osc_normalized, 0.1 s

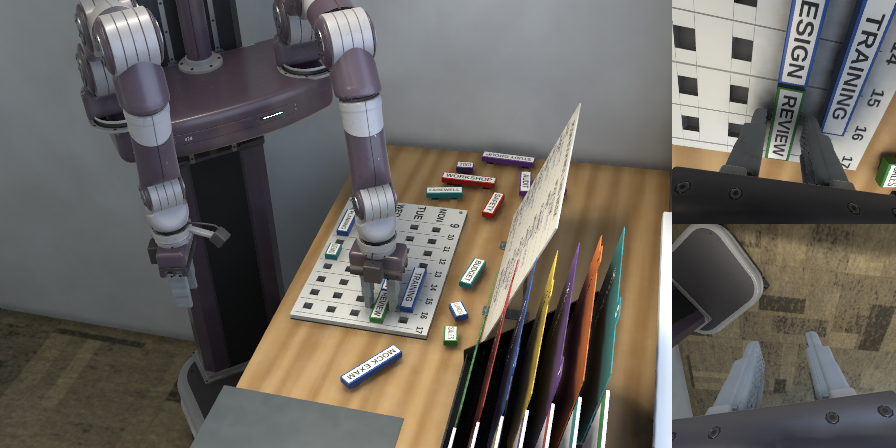R 317 -188 77, 0 0 -100, 90 -43 0, 42. L 454 135 21, 0 0 -100, 67 75 0, 35. Base. Camera 1584 -374 1106, -75 29 -59, 41 91 -8

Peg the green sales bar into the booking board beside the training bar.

[0.000, 0.000, 0.000, 0.000, 0.000, 0.000, 0.11, 0.042, 0.028, 0.045, 0.000, -0.001, 0.014, 0.26, 0.000, 0.000, 0.000]
